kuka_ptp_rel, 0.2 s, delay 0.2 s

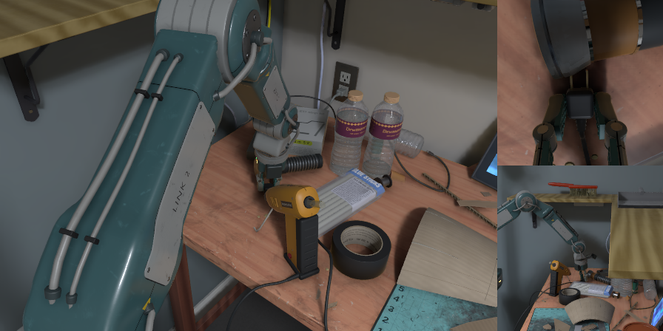R joints -26 50 89 11 31 143, 552 286 20, 12 17 -98, 81 -59 -1, 22. Base. Camera 12 -219 617, 55 58 -59, 72 -69 0

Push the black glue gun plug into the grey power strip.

PTP_REL {A1 -0.12, A2 -0.41, A3 0.77, A4 2.38, A5 0.43, A6 -8.81}
GRIP(18.9)
